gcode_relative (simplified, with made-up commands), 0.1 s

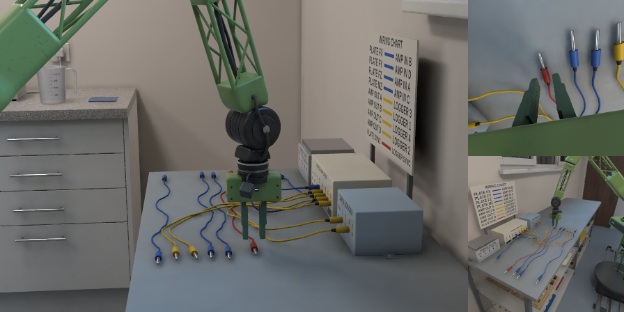R 737 -119 25, 0 0 -100, -84 55 0, 24. Base. Camera -197 -1272 538, 59 77 -22, 79 -61 -1

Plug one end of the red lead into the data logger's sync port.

G91 G1 X0.2 Y-0.1 Z-6.3
